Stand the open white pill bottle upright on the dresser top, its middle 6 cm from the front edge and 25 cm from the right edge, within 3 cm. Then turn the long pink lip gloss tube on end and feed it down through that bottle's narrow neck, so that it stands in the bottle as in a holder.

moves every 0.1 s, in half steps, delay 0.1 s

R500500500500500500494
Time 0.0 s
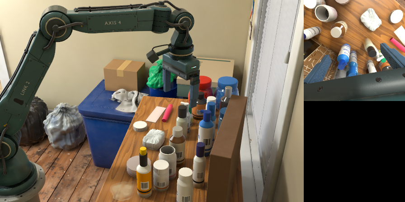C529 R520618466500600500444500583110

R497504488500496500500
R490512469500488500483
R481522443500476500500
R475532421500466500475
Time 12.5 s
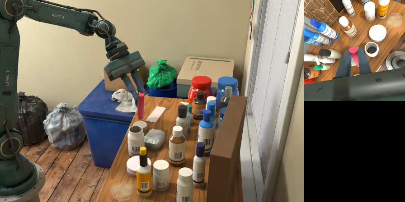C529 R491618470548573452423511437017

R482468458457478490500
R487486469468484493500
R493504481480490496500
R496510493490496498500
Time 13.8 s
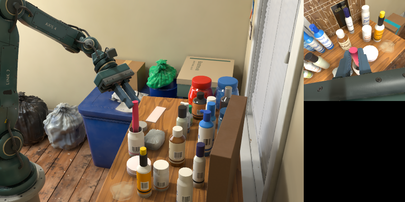C529 R487625463559557443431497427017

R500552500
R500552500
R498548501
R498540501
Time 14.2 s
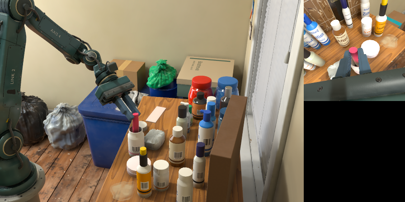C529 R487635463559557443431497427017

R498524501
R500512500
R500504500
hold
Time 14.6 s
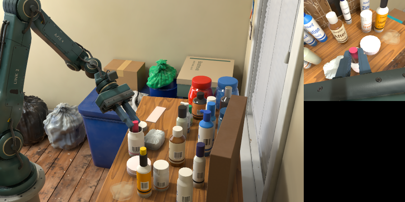C529 R487640463558558443431498427017

hold
R500500500500500500536
hold
hold
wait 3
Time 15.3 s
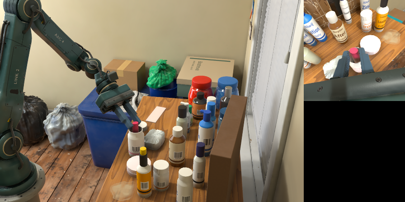C529 R487640463558558443431498427044

hold
hold
R498498501
R493480508
R486460513
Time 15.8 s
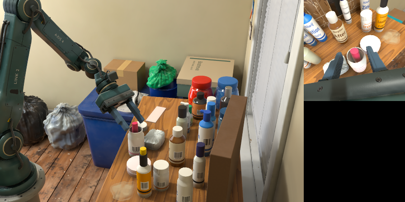C529 R486639464559558443431497427053

R479436521504500505500
R475422526510500511500
R474416524517500516500
R476420523521500521500
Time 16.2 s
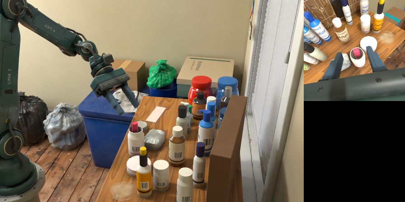C529 R482624468555565447432498427053

R482438518519500520500
R486456513514500515500
R494478505
hold
